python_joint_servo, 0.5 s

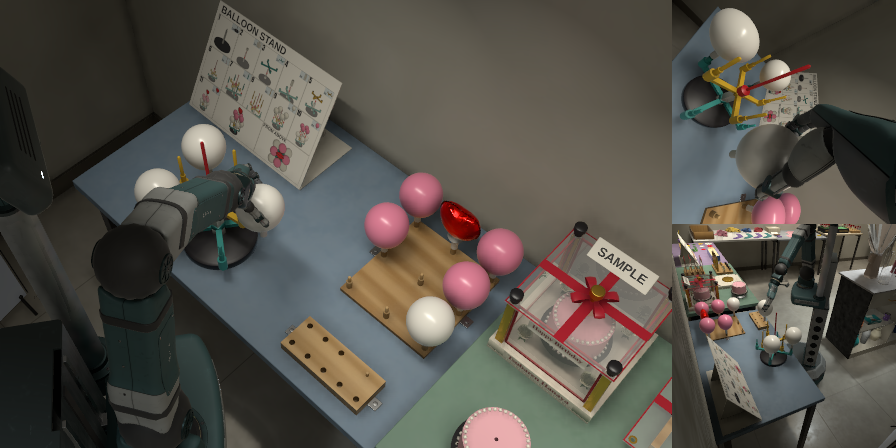R joints -66 7 126 5 -39, 274 450 303, 42 3 -91, -9 100 -2, 82, tips 14 -3 125, 22 95 126, 4 94 125. Torso joints 637. Base. Camera 243 -533 1597, 11 57 -82, 98 -18 1
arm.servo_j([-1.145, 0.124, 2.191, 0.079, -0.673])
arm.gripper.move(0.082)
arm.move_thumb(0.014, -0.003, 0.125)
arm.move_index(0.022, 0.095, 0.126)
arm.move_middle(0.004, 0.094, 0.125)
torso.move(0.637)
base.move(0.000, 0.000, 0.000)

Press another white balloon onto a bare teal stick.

arm.servo_j([-1.333, 0.154, 2.252, -0.012, -0.663])
arm.gripper.move(0.068)
arm.move_thumb(0.015, 0.006, 0.127)
arm.move_index(0.021, 0.089, 0.127)
arm.move_middle(0.004, 0.091, 0.125)
